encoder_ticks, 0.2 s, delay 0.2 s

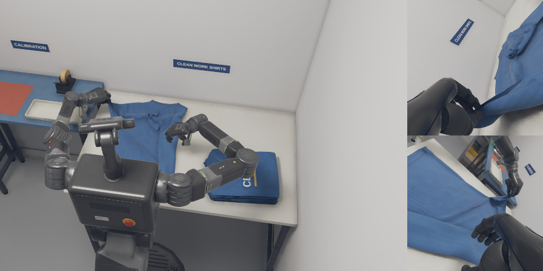R joints 70 49 -79 101 91 -51 -37, 469 -131 931, 14 0 -99, 18 98 3, 50, tips 15 15 124, 21 79 125, 4 80 125, -13 80 122, -28 82 109. L joints 60 28 -37 29 111 -50 -104, 710 298 902, 55 -15 -82, -41 81 -42, 0, tips 17 -47 121, 21 -59 126, 4 -54 124, -12 -51 122, -28 -53 109. Torso joints 337. Base. Camera -762 -369 2444, 65 6 -76, 13 -99 4
2849,2607,1146,3196,3086,1467,1627,50,15,15,124,21,79,125,4,80,125,-13,80,122,-28,82,109,2729,2361,1626,2383,3306,1478,861,0,17,-47,121,21,-59,126,4,-54,124,-12,-51,122,-28,-53,109,337,0,0,2048

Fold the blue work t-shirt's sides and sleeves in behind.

2839,2605,1140,3190,3082,1478,1621,50,15,15,124,21,80,125,4,80,125,-13,79,122,-27,82,109,2737,2344,1629,2338,3317,1472,826,0,18,-68,110,20,-40,118,4,-49,121,-12,-51,122,-28,-53,109,346,0,0,2048
